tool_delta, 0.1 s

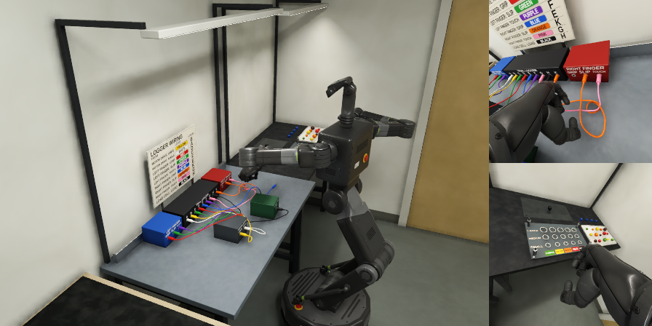R 595 928 2333, -16 99 -7, -38 0 92, 17, tips 17 24 106, 17 69 108, 6 43 74, -10 40 66, -22 39 60. L 15 1041 1973, -3 97 26, 98 -2 19, 17, tips 17 -25 107, 17 -70 108, 6 -43 74, -10 -40 66, -22 -39 60. Base. Camera 1947, 0 43 90, 100 1 0

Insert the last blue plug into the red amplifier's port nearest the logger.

R500500500500500500501t500500500i500500500m500500499r500500500l500500500 L503559517491501532500t500500500i500500500m500500500r499500500l500500500 B500500500
